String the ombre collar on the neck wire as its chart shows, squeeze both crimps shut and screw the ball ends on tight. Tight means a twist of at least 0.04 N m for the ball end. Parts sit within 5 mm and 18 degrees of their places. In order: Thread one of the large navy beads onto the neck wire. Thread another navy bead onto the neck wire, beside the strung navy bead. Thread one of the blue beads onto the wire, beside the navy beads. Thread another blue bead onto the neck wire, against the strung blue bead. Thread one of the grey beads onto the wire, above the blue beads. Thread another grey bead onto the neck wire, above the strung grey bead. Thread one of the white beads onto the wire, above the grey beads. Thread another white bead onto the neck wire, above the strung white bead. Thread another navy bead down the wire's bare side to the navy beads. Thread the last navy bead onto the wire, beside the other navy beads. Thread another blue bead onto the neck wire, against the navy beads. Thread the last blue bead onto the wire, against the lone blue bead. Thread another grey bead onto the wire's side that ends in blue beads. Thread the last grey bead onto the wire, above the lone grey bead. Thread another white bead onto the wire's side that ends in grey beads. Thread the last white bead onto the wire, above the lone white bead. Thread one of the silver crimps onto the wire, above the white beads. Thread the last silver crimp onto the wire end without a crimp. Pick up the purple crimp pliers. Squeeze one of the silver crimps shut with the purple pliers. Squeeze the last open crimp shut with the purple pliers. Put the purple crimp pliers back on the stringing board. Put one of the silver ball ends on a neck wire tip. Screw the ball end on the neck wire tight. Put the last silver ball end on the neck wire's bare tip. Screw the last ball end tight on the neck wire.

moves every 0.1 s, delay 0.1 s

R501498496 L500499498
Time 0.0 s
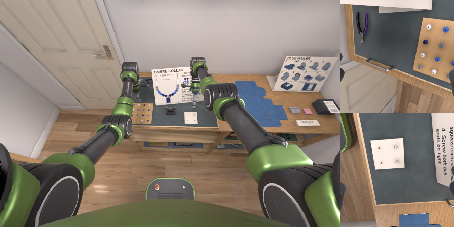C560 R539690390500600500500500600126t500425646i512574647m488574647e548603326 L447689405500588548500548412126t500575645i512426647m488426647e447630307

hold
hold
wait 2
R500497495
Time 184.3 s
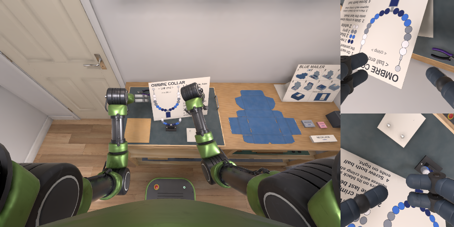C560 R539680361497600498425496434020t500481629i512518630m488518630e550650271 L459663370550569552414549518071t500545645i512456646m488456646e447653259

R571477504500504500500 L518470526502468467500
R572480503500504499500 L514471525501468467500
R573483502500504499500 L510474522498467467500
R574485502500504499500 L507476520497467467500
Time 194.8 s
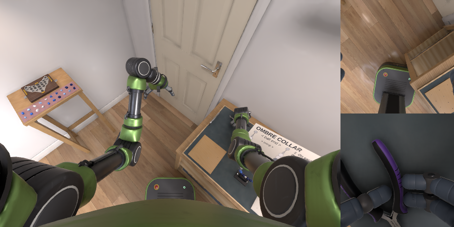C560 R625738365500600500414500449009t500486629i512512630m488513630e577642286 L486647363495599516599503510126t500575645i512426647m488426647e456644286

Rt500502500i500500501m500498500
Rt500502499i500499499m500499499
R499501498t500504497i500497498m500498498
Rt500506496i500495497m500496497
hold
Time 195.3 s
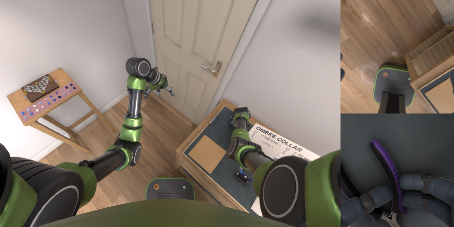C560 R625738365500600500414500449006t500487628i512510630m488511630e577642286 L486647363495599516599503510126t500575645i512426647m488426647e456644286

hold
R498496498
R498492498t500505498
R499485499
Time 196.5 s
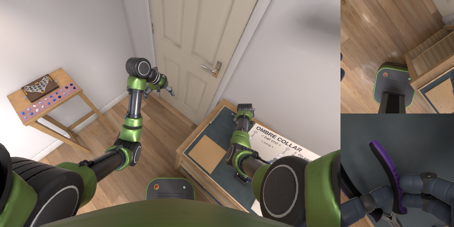C560 R625727365500600500414500449005t500488628i512510630m488511630e575645281 L486647363495599516599503510126t500575645i512426647m488426647e456644286

R499498499
R499492499
R499483499
R499470499
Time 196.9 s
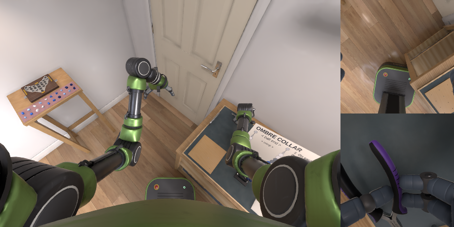C560 R625726365500600500414500449005t500488628i512510630m488511630e575645281 L486647363495599516599503510126t500575645i512426647m488426647e456644285

R499458499
R499448499
R499442499
R499439499
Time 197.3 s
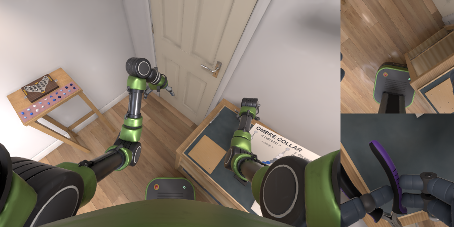C560 R625710365500600500414500449005t500488628i512510630m488511630e573647278 L486647363495599516599503510126t500575645i512426647m488426647e456644286

R500437500
R500437500
R500438499
R499440499
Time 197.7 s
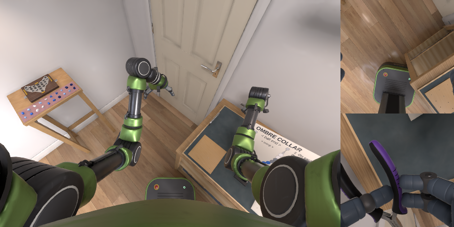C560 R625688365500600500414500449005t500488628i512510630m488511630e573647278 L486647363495599516599503510126t500575645i512426647m488426647e456644286

R499442499
R499448499
R499458499
R499471499
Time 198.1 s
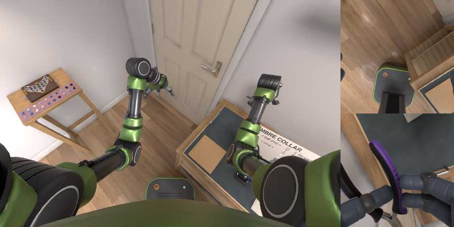C560 R625668365500600500414500449005t500488628i512510630m488511630e575644282 L486647363495599516599503510126t500575645i512426647m488426647e456644286

R499484499
hold
hold
hold
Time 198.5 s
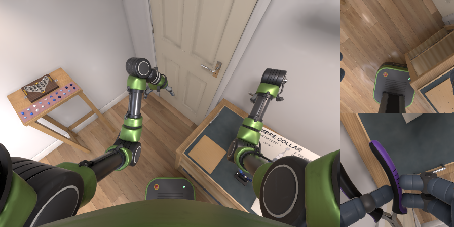C560 R625663365500600500414500449005t500488628i512510630m488511630e576643284 L486647363495599516599503510126t500575645i512426647m488426647e456644286

hold
B498498494
B493494483
B488489471
B483484460
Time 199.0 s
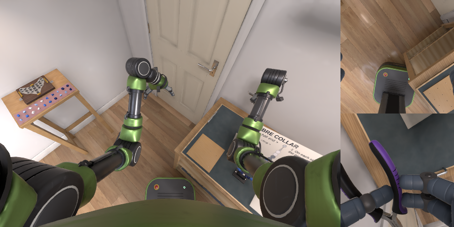C560 R626663364500600499414500449005t500488628i512510630m488511630e577643284 L486647363496599516600503510126t500575645i512426647m488426647e456644284

B479481450
B475478441
B473476434
B470474429
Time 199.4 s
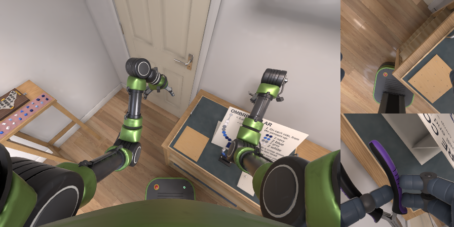C560 R625663364500600500414500449005t500488628i512510630m488511630e573643287 L486647363495599516599503510126t500575645i512426647m488426647e453644285

B468473425
B468473423
B468473424
B469473427
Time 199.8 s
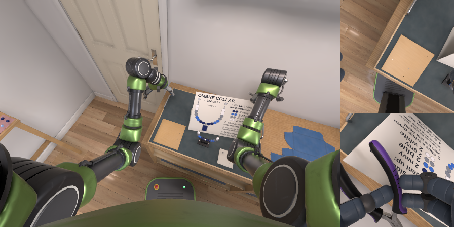C560 R625663365500600500414500449005t500488628i512510630m488511630e573643288 L486647363495599516599503510126t500575645i512426647m488426647e452644285

B471475431
B474477436
B477480444
B481483454
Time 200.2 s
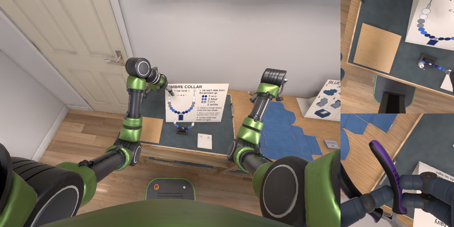C560 R624663365500600500414500449005t500488628i512510630m488511630e573643288 L485646363495599517599503510126t500575645i512426647m488426647e452644286

B485487464
B490491475
B495495488
hold
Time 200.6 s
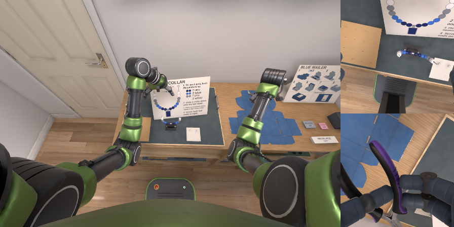C560 R624663366500600500414500449005t500488628i512510630m488511630e575643286 L485646364495598517599503510126t500575645i512426647m488426647e454644287

hold
hold
hold
hold
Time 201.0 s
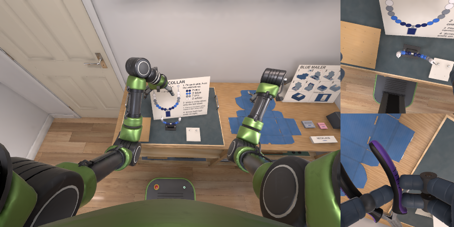C560 R625663365500600500414500449005t500488628i512510630m488511630e577643284 L486647363496599516599503510126t500575645i512426647m488426647e456644285

R490502501504501503500 Lt500494500i500505500m500505500
R478506506507501507500 Lt500487500i500512500m500512500
R463510512512502511500 Lt500488500i500512500m500512500
R453511515515503515500 Lt500489500i500511500m500511500
